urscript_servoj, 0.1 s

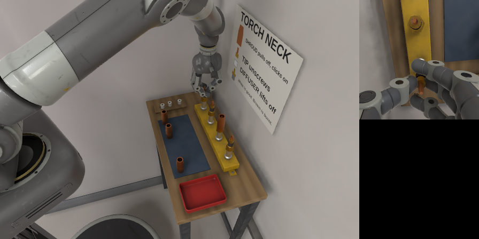R joints 21 61 38 78 -59 64 -133, 712 22 1003, -1 0 -100, -79 61 0, 8, tips 0 -14 175, 30 -3 173, 0 18 179, -30 -4 172. Torso joints 936. Base. Camera 126 -442 1611, 47 50 -73, 71 -71 -3
servoj([0.3655, 1.0621, 0.6588, 1.3700, -1.0217, 1.1231, -2.3266])
rq_move(241)
set_thumb([0.000, -0.014, 0.175])
set_index([0.030, -0.003, 0.173])
set_middle([0.000, 0.018, 0.179])
set_ring([-0.030, -0.004, 0.172])
set_torso([0.936])
set_base([0.000, 0.000, 0.0000])

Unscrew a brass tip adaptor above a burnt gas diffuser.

servoj([0.3654, 1.0591, 0.6590, 1.3763, -1.0212, 1.1205, -2.3226])
rq_move(255)
set_thumb([0.000, 0.006, 0.165])
set_middle([0.000, -0.004, 0.171])
set_ring([-0.030, -0.003, 0.172])
set_base([0.000, 0.000, -0.0006])
